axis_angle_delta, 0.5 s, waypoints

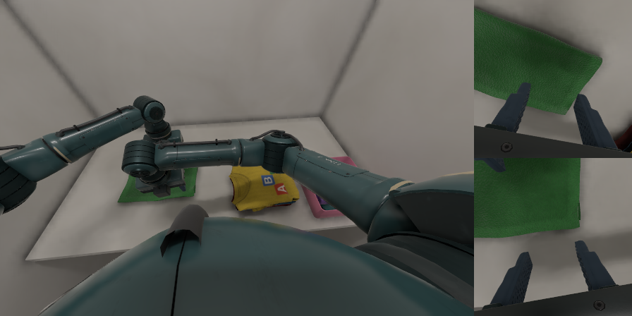R 394 118 883, 21 0 -98, -1 -100 0, 54. L 508 117 885, -7 0 -100, 0 -100 0, 54. Base. Head -14 50. Camera 104 -20 1334, 62 -16 -77, -24 -97 0

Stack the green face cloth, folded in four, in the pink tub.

right position: 0.0 0.1 0.0; rotation: -0.96 0.25 -0.11 0.1
left position: 0.0 0.1 0.0; rotation: -0.97 0.22 0.08 0.1
base: 1.7 6.9 -3.7
